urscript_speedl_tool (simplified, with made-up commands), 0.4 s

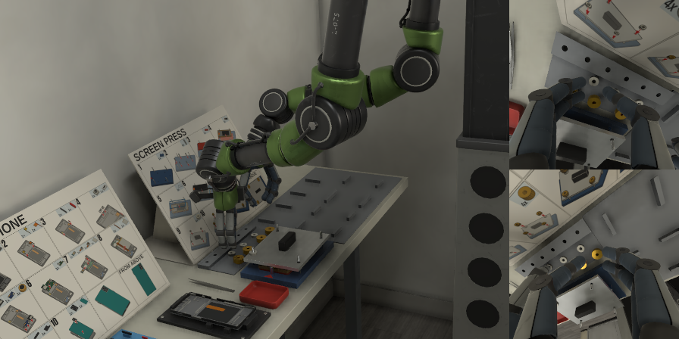R -42 705 1630, 0 100 0, 85 0 53, 24, tips 0 -21 146, 12 20 146, -12 19 147. L -117 753 1514, 0 100 0, 14 0 99, 24, tips 0 21 146, 12 -20 147, -12 -20 146. Base. Camera 1599, -3 36 93, 100 8 0

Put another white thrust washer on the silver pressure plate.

right: speedl(in_tool([0.000, 0.000, 0.000, 0.00, 0.00, 0.00]), a=5)
right: rq_move(207)
right: set_thumb([0.000, 0.000, 0.000])
right: set_index([0.000, 0.000, 0.000])
right: set_middle([0.000, 0.000, 0.000])
left: speedl(in_tool([0.002, 0.000, 0.010, 0.00, 0.00, 0.00]), a=5)
left: rq_move(206)
left: set_thumb([0.000, 0.000, 0.000])
left: set_index([0.000, 0.000, 0.000])
left: set_middle([0.000, 0.000, 0.000])
set_base([0.000, 0.000, 0.000])
